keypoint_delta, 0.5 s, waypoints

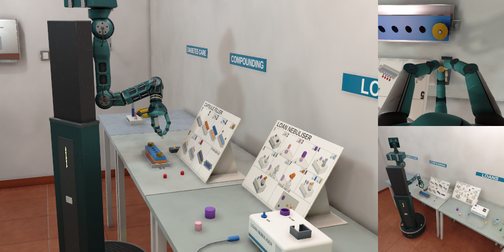R -134 547 2129, 19 98 -2, 21 -2 98, 9, tips 0 -13 152, 12 7 152, -10 6 152. Base. Camera 655, 0 23 97, 100 0 0

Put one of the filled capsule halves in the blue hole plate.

R450501435470503506472504487t500505498i493495496m505497497 B500500500
